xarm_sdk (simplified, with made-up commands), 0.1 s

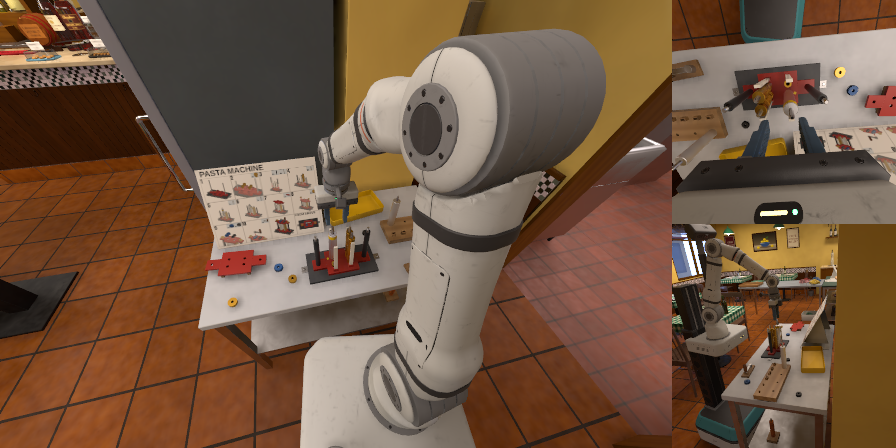R 462 127 224, 0 0 -100, -17 98 0, 42. Base. Camera 1 147 721, 66 -3 -75, -4 -100 0
arm.set_servo_cartesian([461.8, 127.2, 224.4, -179.9, -0.2, -170.1])
arm.set_gripper_position(321)
base.move(0.0, 0.0, 0.0)

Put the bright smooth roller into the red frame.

arm.set_servo_cartesian([488.3, 86.1, 227.2, -179.9, -0.3, -170.1])
base.move(-0.1, 0.0, 0.0)
